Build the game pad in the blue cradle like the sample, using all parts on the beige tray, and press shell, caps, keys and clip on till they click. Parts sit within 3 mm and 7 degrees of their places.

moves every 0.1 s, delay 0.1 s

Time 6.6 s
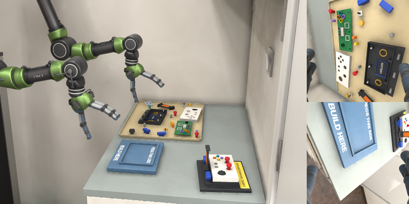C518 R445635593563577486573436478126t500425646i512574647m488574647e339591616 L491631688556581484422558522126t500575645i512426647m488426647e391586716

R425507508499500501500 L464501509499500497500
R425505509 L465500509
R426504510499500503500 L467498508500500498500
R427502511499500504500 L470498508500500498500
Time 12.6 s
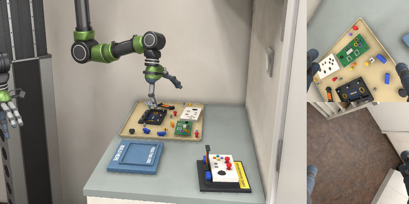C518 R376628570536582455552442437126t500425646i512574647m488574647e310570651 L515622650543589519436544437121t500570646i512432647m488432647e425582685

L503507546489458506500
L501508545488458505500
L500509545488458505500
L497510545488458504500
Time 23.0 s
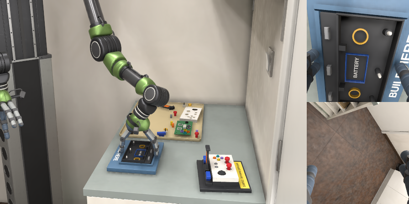C518 R376628570536582455552442437126t500425646i512574647m488574647e310570651 L486661596502600501401502515119t500569646i512432647m488432647e451573654

L499486500
L499480501
L499482501
L499489501
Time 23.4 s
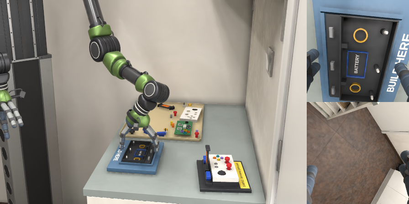C518 R376628570536582455552442437126t500425646i512574647m488574647e310570651 L486656596502600501401502515119t500568646i512432647m488432647e449574656

L499495501
hold
hold
L504497505500498500500t500499500i500501500m500501500
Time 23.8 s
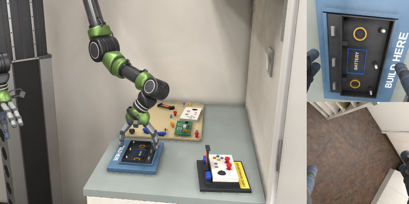C518 R376628570536582455552442437126t500425646i512574647m488574647e310570651 L486655596502600501401502515119t500568646i512432647m488432647e449574656

L508494510500496499500t500491500i500510500m500510500
L511492514500495499500t500489500i500512500m500511500
L512491516500494500500t500490500i500511500m500511500
L513492519500493500500t500490500i500511500m500511500
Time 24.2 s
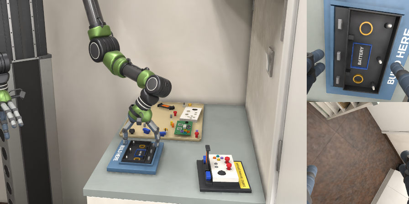C518 R376628570536582455552442437126t500425646i512574647m488574647e310570651 L489653599502600501401502510099t500558646i512443647m488443647e449575659

L515493522500491500500t500490500i500512500m500511500
L517494524500490500500t500490500i500512500m500511500
L518495526500489500500t500490500i500512500m500511500
L517496528500488500500t500490500i500512500m500511500
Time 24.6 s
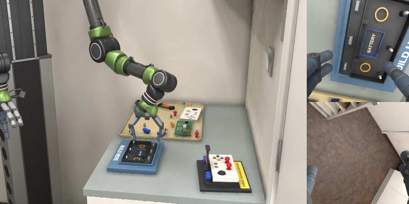C518 R376628570536582455552442437126t500425646i512574647m488574647e310570651 L495650607502600501400502499075t500547646i512456647m488455647e449576663

L517497529500488499500t500489500i500512500m500512500
L516497530500487499500t500489500i500512500m500512500
L515498531500487499500t500488500i500512500m500512500
L515499532500487500500t500487500i500512500m500512500
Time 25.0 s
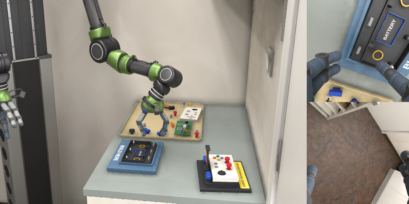C518 R376628570536582455552442437126t500425646i512574647m488574647e310570651 L501650617502600501401502484048t500534646i512470647m488468647e448578669

L515499532500487500500t500487500i500512500m500513500
L513499532501487500500t500495498i500504499m500504499
L512500533500487499500t500484494i500513496m500513496
L511500533500487499500t500496499i500503499m500503499
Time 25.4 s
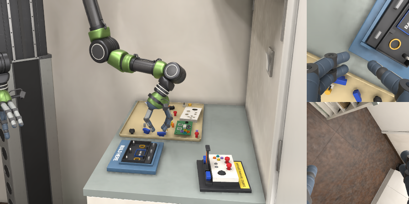C518 R376628570536582455552442437126t500425646i512574647m488574647e310570650 L506650628502600501405503468025t500522644i512480646m488479646e447579673

L510501534500486499500t500485495i500511497m500512497
L509501534500486499500t500503503i500497502m500499502
L508501534500486499500t500495499i500504499m500504499
L506502534501487500500t500507503i500495502m500495502
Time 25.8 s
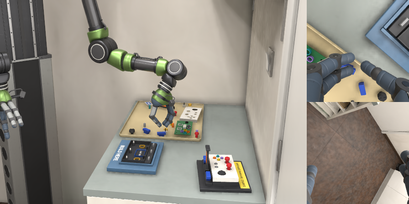C518 R376628570536582455552442437126t500425646i512574647m488574647e310570650 L510650639503600501412503453013t500515644i512485645m488485645e445580677

L505503534501487500500t500504502
L505504533500487500500
L504505532500487499500
L502505530500488499500
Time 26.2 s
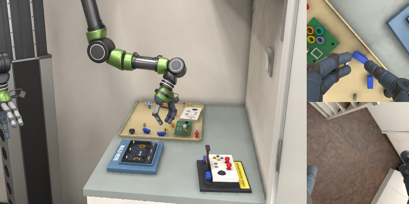C518 R376628570536582455552442437126t500425646i512574647m488574647e310570650 L512652651502600502420503440020t500519646i512482646m488482646e443580680

L501506529501488499500
L501506527500489500500
L500508525500490500500
L499509520500493500500
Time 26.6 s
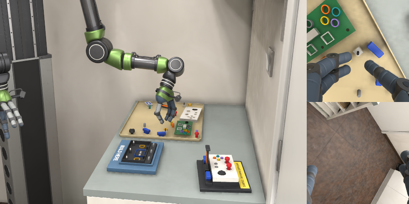C518 R376628570536582455552442437126t500425646i512574647m488574647e310570650 L513654660502600502429503429020t500519646i512482646m488482646e441581683

L499510516501494499500
L499510513501496500500
L498510511500496500500
L499507507
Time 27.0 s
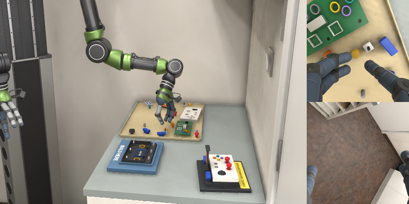C518 R376628570536582455552442437126t500425646i512574647m488574647e310570650 L513658666502600503434503425020t500519646i512482646m488482646e440581684

L499503504
hold
hold
hold
L499505500
